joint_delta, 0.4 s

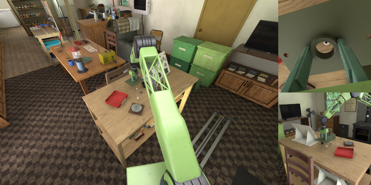R joints -5 62 71 0 48 -31, 1057 90 117, 0 0 -100, 59 -81 0, 48. Torso joints 816. Base. Head -8 43. Camera 22 183 892, 72 -10 -68, -14 -99 0

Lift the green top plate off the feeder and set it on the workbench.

R471583370502545494490 B500500500 E499500
